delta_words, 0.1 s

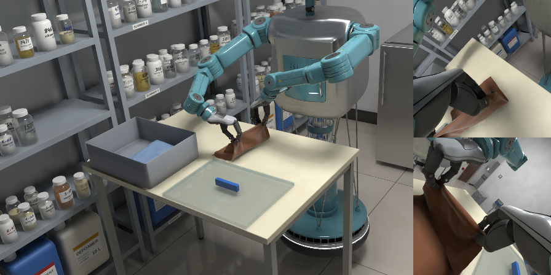R 13 868 1718, 26 95 -14, 87 -30 -39, 0, tips 18 45 121, 26 56 125, 5 52 123. L 136 870 1852, 7 99 -9, 76 -11 -64, 0, tips 15 -42 122, 16 -57 125, 4 -55 124. Base. Camera 953, -5 44 90, 99 12 0

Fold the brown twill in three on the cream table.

R right 11 down 3 near 10 tipaway 2 cw 3 tipleft 3t501519491i494483492m500495498 L right 12 down 5 near 10 tipaway 2 tipleft 2t503479490i503518492m501507496 B500500500
